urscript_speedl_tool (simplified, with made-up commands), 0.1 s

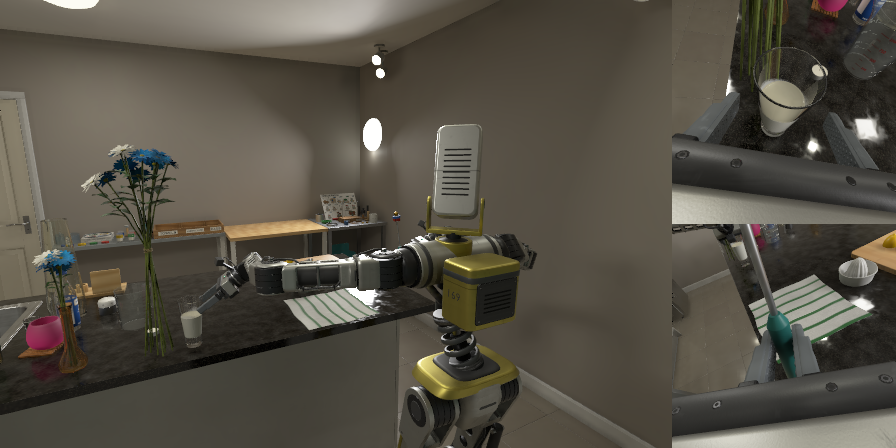R 251 390 1390, -92 37 -10, -11 0 99, 19. L -444 467 1114, -79 58 -22, -26 0 96, 94. Base. Camera 608, 0 18 98, 100 1 0

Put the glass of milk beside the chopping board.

right: speedl(in_tool([0.000, 0.000, 0.000, 0.00, 0.00, 0.00]), a=5)
right: rq_move(255)
left: speedl(in_tool([0.023, 0.000, 0.083, 0.00, 0.00, 0.00]), a=5)
left: rq_move(36)
set_base([0.000, 0.000, 0.00])
